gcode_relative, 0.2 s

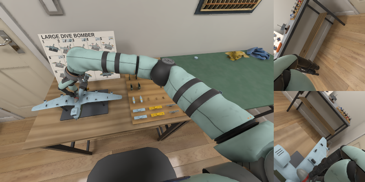R 447 218 962, 0 0 -100, 0 100 0, 0, tips 13 35 104, 20 42 105, 5 42 105. L 147 556 903, -21 -1 -98, -15 -99 5, 81, tips 13 10 103, 18 -89 104, 3 -90 105. Base. Camera 148 -12 1338, 58 -13 -80, -18 -98 3

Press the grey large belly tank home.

T1 G91 G1 X-0.3 Y-0.6 Z-3.0
T1 M100 (thumb) 0.0 1.2 -0.2
